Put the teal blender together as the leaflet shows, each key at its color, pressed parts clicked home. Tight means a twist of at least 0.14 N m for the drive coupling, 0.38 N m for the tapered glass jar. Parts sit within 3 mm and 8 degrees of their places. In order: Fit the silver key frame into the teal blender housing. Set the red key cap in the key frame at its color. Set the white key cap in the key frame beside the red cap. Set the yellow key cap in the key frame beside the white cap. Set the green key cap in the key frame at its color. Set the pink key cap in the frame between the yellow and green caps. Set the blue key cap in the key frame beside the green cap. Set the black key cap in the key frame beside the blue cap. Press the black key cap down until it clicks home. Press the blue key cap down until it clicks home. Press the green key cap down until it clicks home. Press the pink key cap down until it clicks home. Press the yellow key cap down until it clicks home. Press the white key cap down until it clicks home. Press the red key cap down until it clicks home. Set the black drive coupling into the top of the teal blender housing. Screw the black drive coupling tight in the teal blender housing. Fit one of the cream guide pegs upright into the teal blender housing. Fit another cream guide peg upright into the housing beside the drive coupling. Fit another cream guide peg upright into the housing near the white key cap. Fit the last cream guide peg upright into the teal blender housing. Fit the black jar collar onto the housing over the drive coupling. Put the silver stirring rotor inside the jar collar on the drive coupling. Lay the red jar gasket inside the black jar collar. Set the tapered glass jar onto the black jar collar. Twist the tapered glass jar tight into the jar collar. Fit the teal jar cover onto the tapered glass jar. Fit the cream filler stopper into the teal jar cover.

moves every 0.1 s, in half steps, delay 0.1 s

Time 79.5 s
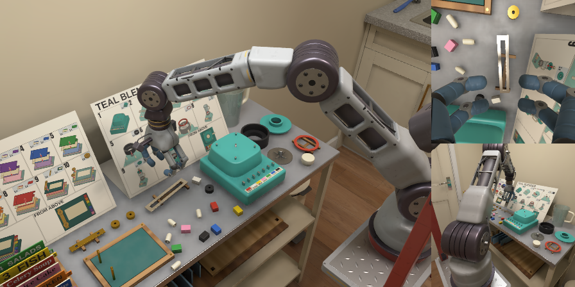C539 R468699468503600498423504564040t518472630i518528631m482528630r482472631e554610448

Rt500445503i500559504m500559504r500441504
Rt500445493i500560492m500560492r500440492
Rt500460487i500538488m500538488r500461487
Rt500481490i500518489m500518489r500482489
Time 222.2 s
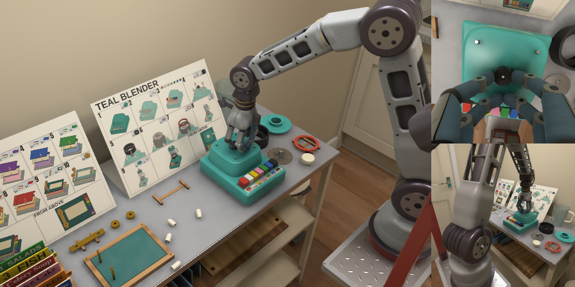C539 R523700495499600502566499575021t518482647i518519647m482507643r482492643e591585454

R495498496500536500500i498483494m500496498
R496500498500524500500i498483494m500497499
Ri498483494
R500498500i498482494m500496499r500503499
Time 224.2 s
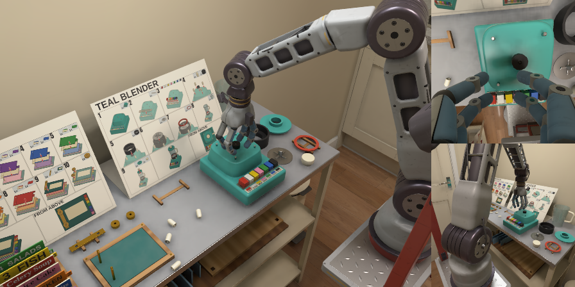C539 R518693485500600501578499562039t518473647i518527647m482525646r482475646e592584449

R454516398496494498500
R454520398495494496500
R455522397495494496500
R455524400494494499500
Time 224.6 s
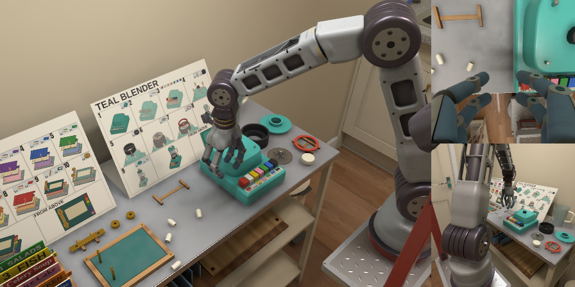C539 R508696463503600499576498565038t518473647i518527647m482527647r482474647e585586442

R455524400494492499500
R456526402495492496500
R456528402495494496500
R456532402494494499500
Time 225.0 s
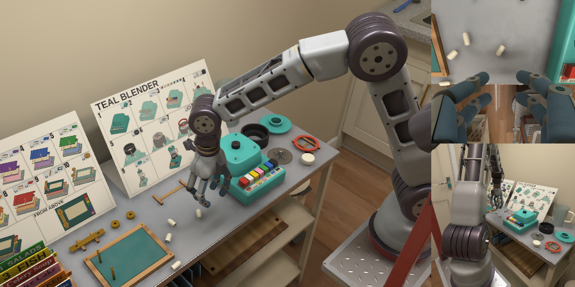C539 R498701439506600496571498570038t518473647i518527647m482527647r482474647e573592434

R456534402494494499500
R457536403496494498500
R458538408496496498500
R463538419496496498500
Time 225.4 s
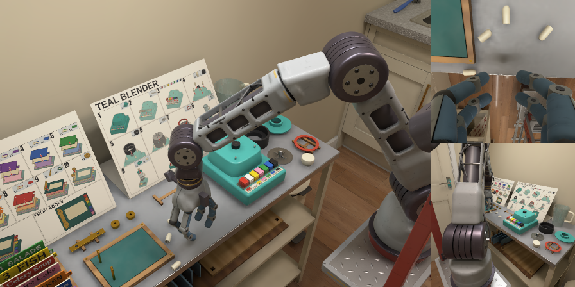C539 R488709417508599494568499573038t518473647i518527647m482527647r482474647e563600425

R472538435
R481532455498498501500
R487524475
R495514489
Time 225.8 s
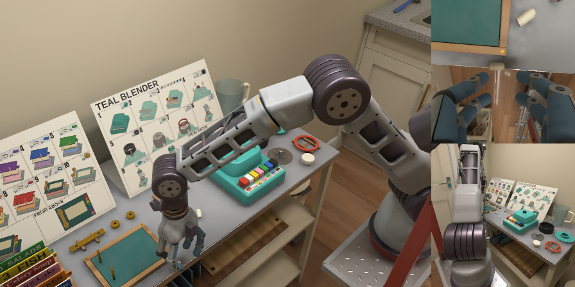C539 R483716405509599493567499574038t518473647i518527647m482527647r482474647e557606420

hold
R500500500
hold
hold
R498506501
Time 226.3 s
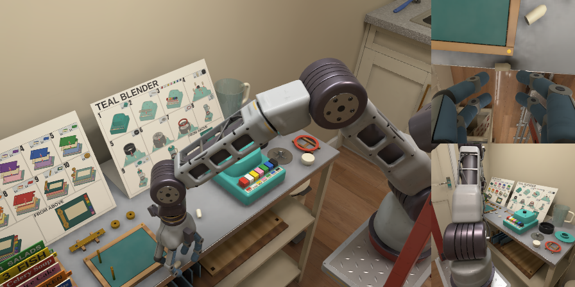C539 R482718404509599493567500574038t518473647i518527647m482527647r482474647e556606420

R498512501497502499500
R498520501
R497524502500502500500
R498526501
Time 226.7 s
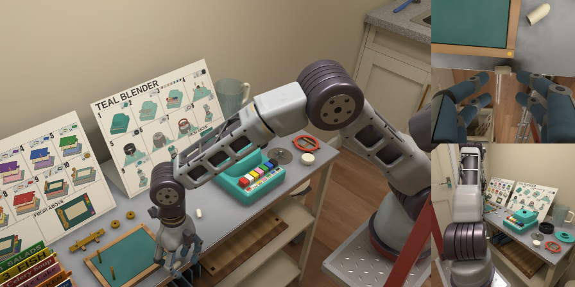C539 R482721404509599491568501574038t518473647i518527647m482527647r482474647e555607420

R500522500500502500500
R500514500
R500508500
R500504500
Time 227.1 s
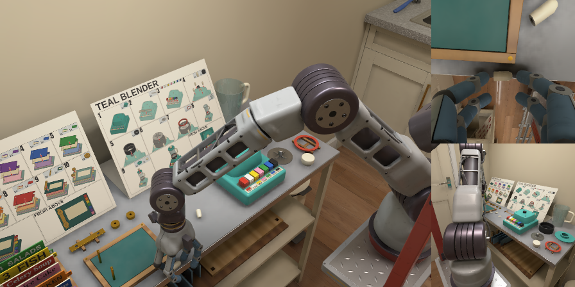C539 R482725404509599491568500573038t518473647i518527647m482527647r482474647e553609420

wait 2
Rt501504500i500496500m500496500r500504500
Rt501505500i500494500m500495500r500505500
Rt500505500m500495500r500505500
Rt500505500i500494500m500495500r500505500
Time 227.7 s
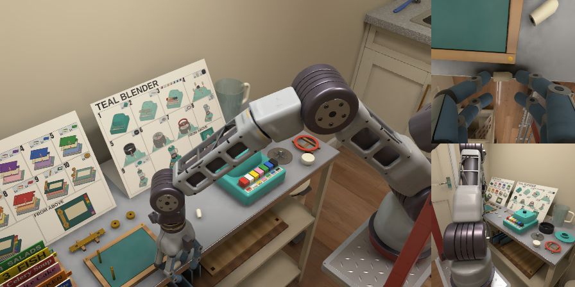C539 R482725404509599492569500573030t519477647i518524647m482523647r482477647e553609420

Rt500503499i500496499m500496499r500504499
Rt500506498i500491497m500491497r500509497
Rt500508497i500487496m500488496r500512496
hold
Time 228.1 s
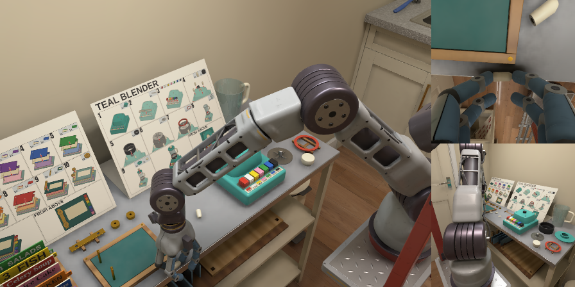C539 R482725404509599491568500573023t519480646i518519646m482516645r482485645e553609420

Rt500508498
hold
hold
Rt500507498i500490497m500500501r500499501
Rt500506498i500491497m500502501r500498501
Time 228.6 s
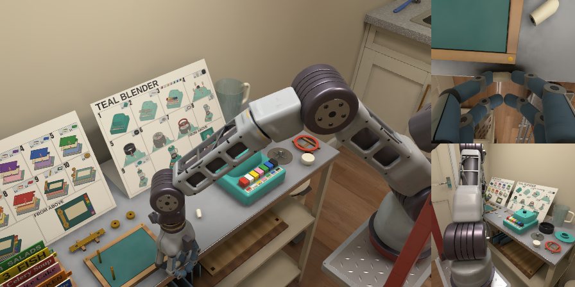C539 R482725404509599491568500573022t519481646i518519646m482508643r482492643e553609420

R500492500t500504498i500493498m500504501r500496501
R500480500t500504499i500495499m500505502r500495502
R507470517t500503499i500496499
R519466545500498500500t500506499i500492498m500499500r500501500
R530472567t500507498i500491497r500503499
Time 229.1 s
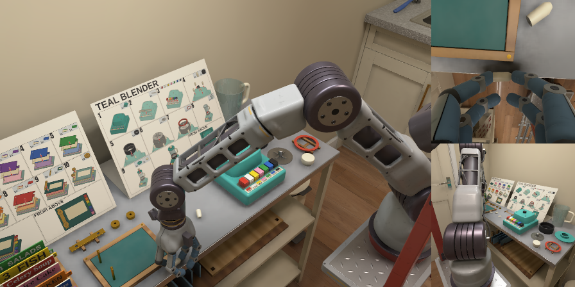C539 R482721405509599491568500573023t519480646i518519647m482513645r482487645e555607420

R535484578500498500500i500490497m500497499r500504499
R534500576t500506499i500492498m500499500r500501500
R528516565502498499500t500504499i500494499m500502501r500498501
R521524544i500495499m500504501r500496501
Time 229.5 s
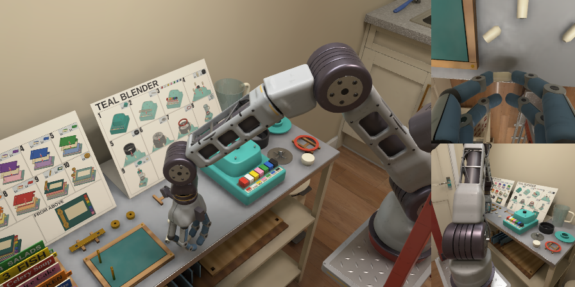C539 R489718421508599491568501574022t519481647i518519647m482511644r482490644e560601428

R510524522500498500500t500503499m500504501r500496501
R504520509t500502499i500495499m500503501r500496501
R499516503i500496499m500502501
R500512500
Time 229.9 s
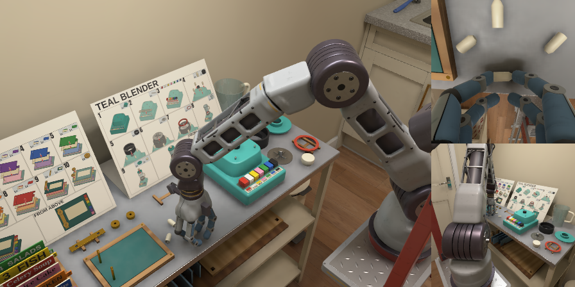C539 R492723427509599491567501575023t519481647i518520647m482514646r482486645e560602431

R500508500m500502500
R500506500m500501500
hold
Rt500504499i500494498m500498499r500501499
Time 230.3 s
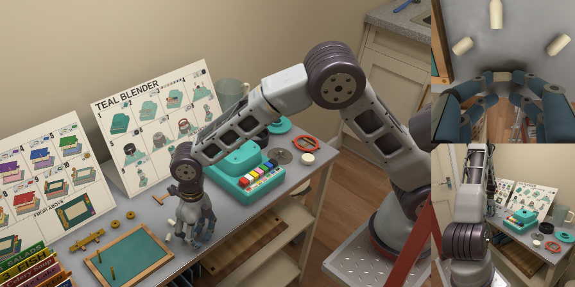C539 R492725427509599492567501575023t519481647i518520647m482516646r482485646e559603431

Rr500502499
Ri500493498
Rt500505499m500498500r500502500
hold
R500502500t500502499i500496499m500499500
Rt500499500i500499500m500501500r500499500
Ri500501500m500502500r500498500
Rt500499500m500503500r500497500
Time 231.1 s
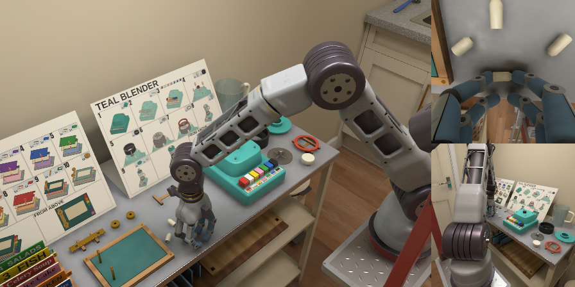C539 R492725427509599492567501575024t519480647i518520647m482513645r482487645e559603431

Ri500502500
Rt500499500i500502500m500502500r500498500
R500500500t500495499i500506500m500506500r500494500
Rt500494500i500509500m500509501r500491501
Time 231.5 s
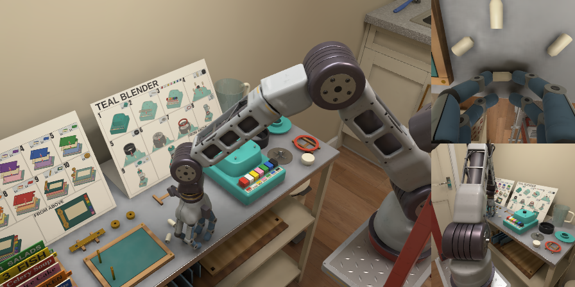C539 R492725427509599492567501575027t519478647i518521647m482517645r482484645e559603431

Rt500496500i500509500m500508501r500491501
Rm500506501
Ri500501500r500496501
Ri500498500
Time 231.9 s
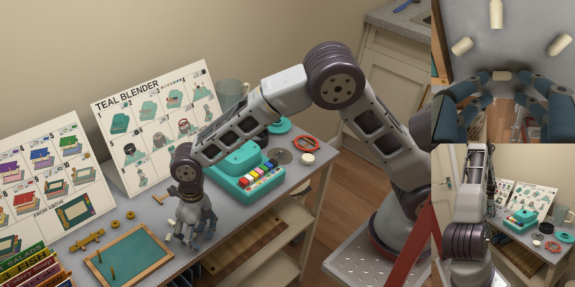C539 R492725427509599492567501575041t519473647i518530647m482526646r482475646e559603431

R500494500
R500486500i500498500
R500482500
R500482500i500499500
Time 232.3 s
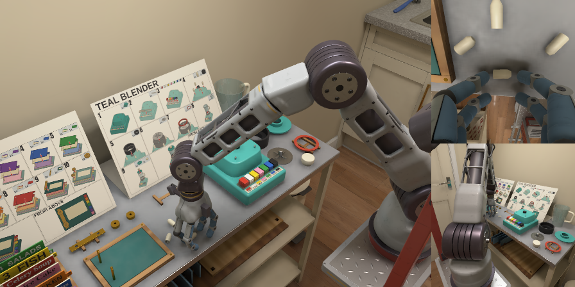C539 R492723427509599492567501575038t519473647i518528647m482526646r482473647e560602431

R500486500
hold
hold
hold
R500484500500502500500t500504500i500496500m500497500r500504500
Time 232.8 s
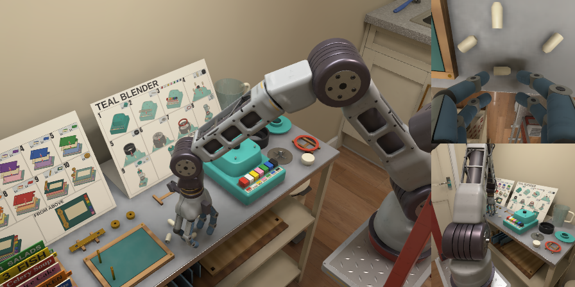C539 R492721427509599492567501575038t519473647i518527647m482526646r482473647e561601431

R494468499497512502500t500506500i500495500m500495500r500505500
R477466502486542505500t500506500i500495500r500505500
R460476501476570507500t500502500i500498500m500499500r500501500
R455486502466586507500t500505498i500493498m500494498r500507498
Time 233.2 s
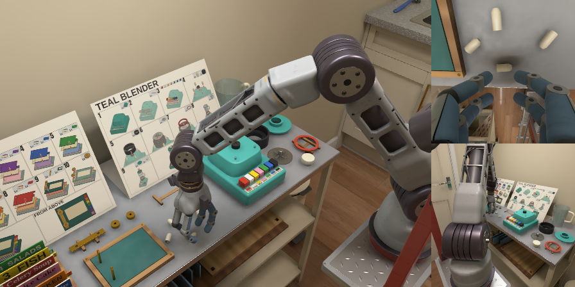C539 R490716427505599486576505565028t519479647i518523647m482522646r482478647e563599433

R457492501461590503500t500501500i500498500m500499500r500502500
R458498502456588496500t500502500i500498500m500498500r500502500
R457502501454582490500t500499501i500501501m500500501r500499501
R460506501459570490500t500499500
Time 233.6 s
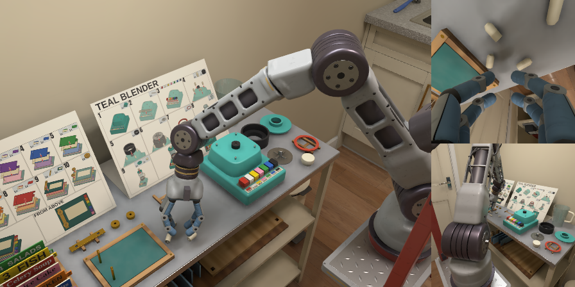C539 R479713426487592462599515503022t519481646i518519646m482520646r482481646e562600440

R466510500464554491500
R477510502474536494500
R486512500484520494500
R494506499493508497500
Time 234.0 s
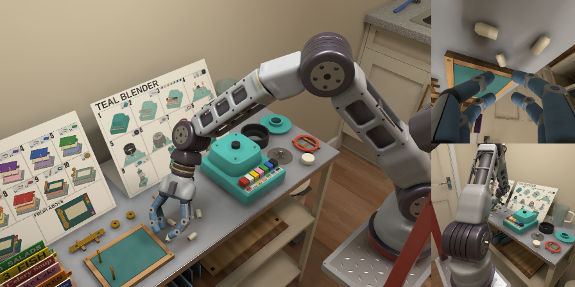C539 R471715426474580446591502458024t519480647i518520647m482520646r482480647e558605445

R497504499497502499500
hold
hold
R502510499500502500500
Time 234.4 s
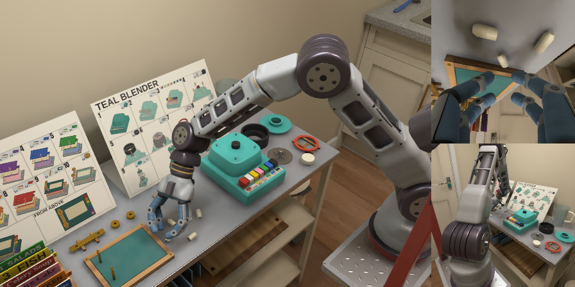C539 R471716426474579445590500456024t519480647i518520647m482520646r482480647e558605445

R499520498500504500500
R499528498
R499528498501502502500
R500524500
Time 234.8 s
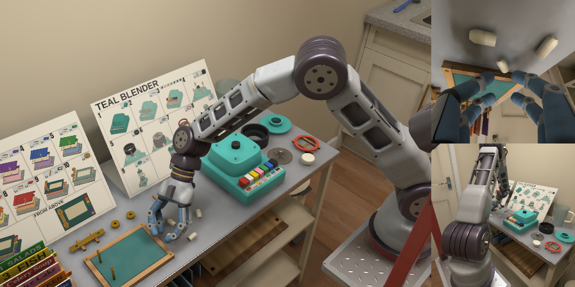C539 R470719426473579446589500455024t519480647i518520647m482520646r482480647e556607445

R500516500
hold
hold
Rt500502500i500498500m500499500r500502500
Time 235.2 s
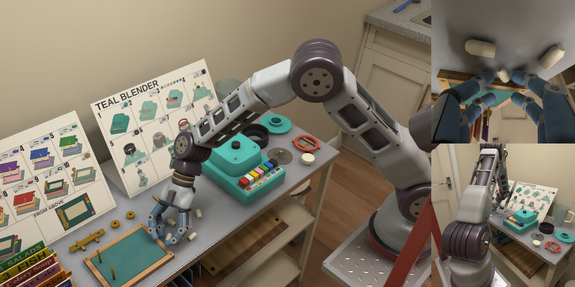C539 R470723426472579446589500454024t519480647i518520647m482520646r482480647e555608446

Rt500505500i500495500m500495500r500505500
Rr500505500
Rt500505500i500494500m500495500r500505500
Rt500504500i500494500m500495500r500505500
Rt500503499i500495498m500496498r500505498
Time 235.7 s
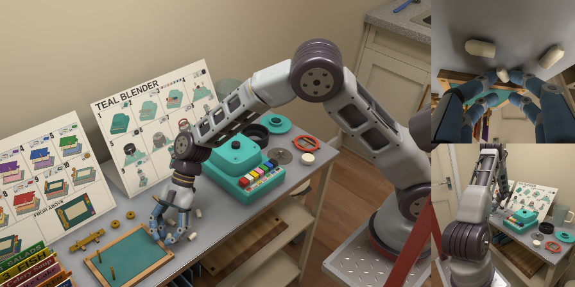C539 R470723426472579446589500454013t519486647i518516647m482514647r482486647e555608446

Rt500506497i500490496m500491496r500510496
Rt500510496i500485493m500487494r500513494
Rt500506498i500490497m500493498r500507498
Rt500503499i500495498m500500501r500499500
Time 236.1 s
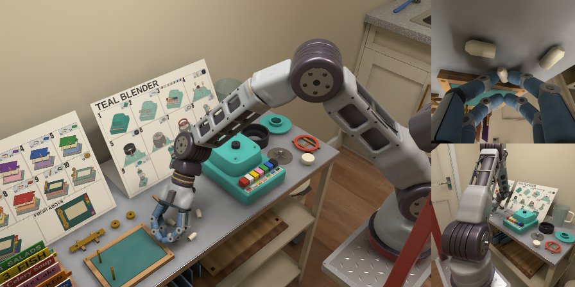C539 R470723426472579446589500454008t519488646i518513646m482507644r482494644e555608446

hold
hold
R501488502r500501500
R505476507502494499500
R514472527506472498500
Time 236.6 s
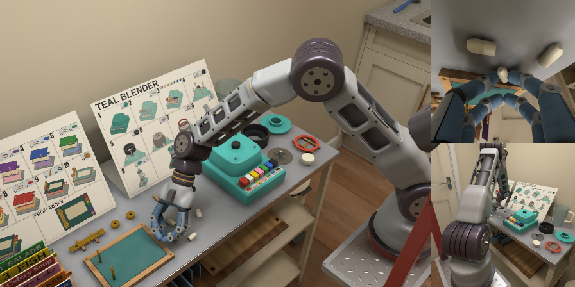C539 R471721426472580446589501455009t519488646i518514646m482508645r482493644e555608446

R524480549510450498500
R531488559512436496500i500494498m500499499r500502499
R531496559509426496500t500505498i500492497m500497498r500503498
R529502560502422496500t500506498i500491497m500496498r500504498
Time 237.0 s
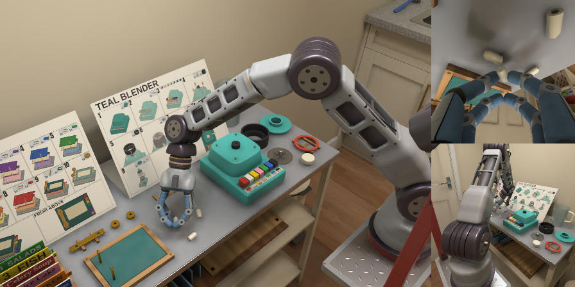C539 R477717436494584446600501491009t519488646i518513646m482507644r482493644e555609449

R529506560495422496500t500507497i500489496m500494498r500505498
R529510553491432494500t500508496i500488495m500493497r500506497
R526512548489446495500t500509497i500486495m500492497r500508497
R518514533491466497500t500508497
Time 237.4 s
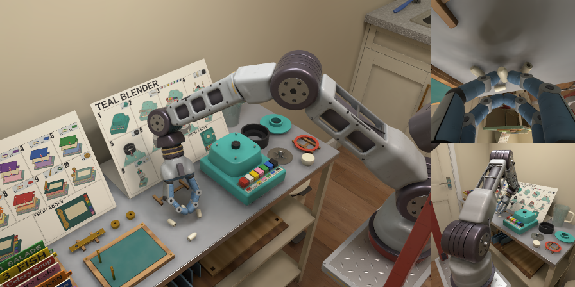C539 R484719448525582448591499542008t519489646i518513646m482506644r482494644e547620455

R511514519494480499500i500488496m500494498r500506498
R506514508t500504499i500493498m500499500r500501500
R501512502t500503499i500495498m500501500r500499500
R500510500i500496498m500501500r500499500
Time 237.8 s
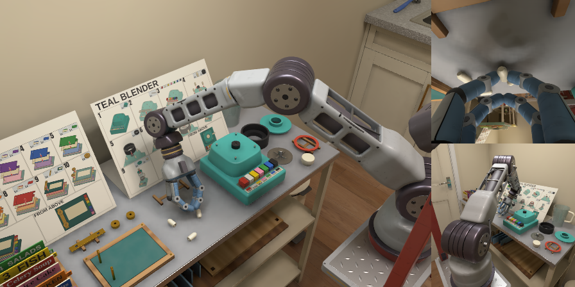C539 R486722452532580449584501554009t519488646i518513647m482507645r482493644e544626458

R500508500m500501500r500499500
hold
R500502500t500503499
hold
